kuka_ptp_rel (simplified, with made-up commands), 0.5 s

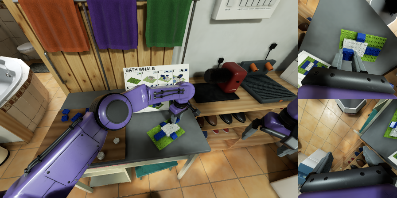R joints 151 96 52 128 43 144 -171, 351 -377 237, 0 0 -100, 50 86 0, 94. L joints 108 -21 45 47 -15 -83 114, 541 -117 90, -1 0 -100, -63 78 1, 30. Torso joints 760. Base. Camera 132 5 639, 71 5 -70, 7 -100 0

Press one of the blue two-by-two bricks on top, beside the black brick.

R: PTP_REL {A1 0.02, A2 -0.06, A3 0.09, A4 -0.16, A5 -0.03, A6 0.16, A7 -0.22}
L: PTP_REL {A1 -3.04, A2 0.70, A3 3.24, A4 -1.38, A5 -4.84, A6 -1.09, A7 1.49}
L: GRIP(0.4)
SET_torso({t1 -1.1})
